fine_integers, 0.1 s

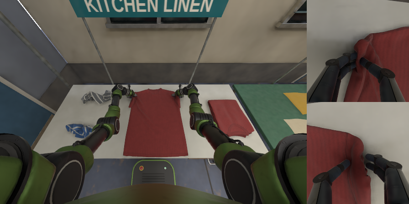R 756 -242 804, 40 0 -91, 1 -100 0, 36, tips 0 -27 145, 12 26 146, -12 26 146. L 748 216 810, 40 0 -91, 1 -100 0, 0, tips 0 11 144, 12 -8 147, -12 -6 147. Base. Head 0 55. Camera 108 0 1632, 57 0 -82, 0 -100 0
75610,-24199,80356,-30727,-157,-6485,3616,0,-2739,14537,1152,2592,14632,-1151,2583,14618,74822,21561,81049,-30713,-131,-6486,38,0,1091,14378,1151,-752,14697,-1152,-563,14721,0,0,0,-1,9596

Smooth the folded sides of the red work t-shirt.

75557,-24516,80523,-30729,-162,-6478,3587,0,-2730,14541,1151,2660,14626,-1151,2553,14621,74831,21563,81045,-30713,-130,-6493,0,0,-1939,12523,1152,1917,13163,-1152,2098,13114,11,3,0,-7,9569
